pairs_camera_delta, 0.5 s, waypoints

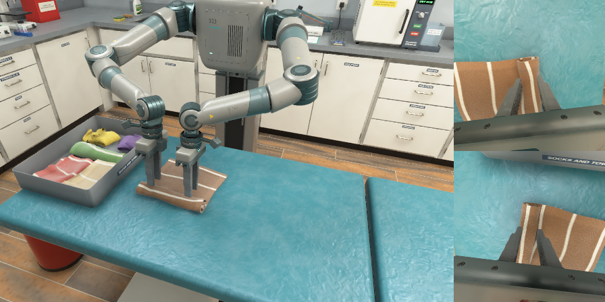R -252 97 1023, -7 89 46, 31 -42 86, 34. L -119 128 981, -6 89 45, -31 41 -85, 35. Base. Camera 724, 3 -83 -56

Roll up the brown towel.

R: position x=-9 y=+43 z=-4 rotation rx=+16.9 ry=+3.6 rz=-4.6 | L: position x=-12 y=+44 z=-4 rotation rx=+17.2 ry=+3.3 rz=-4.0 | base forward=+0 left=+0 turn_left=+0.0
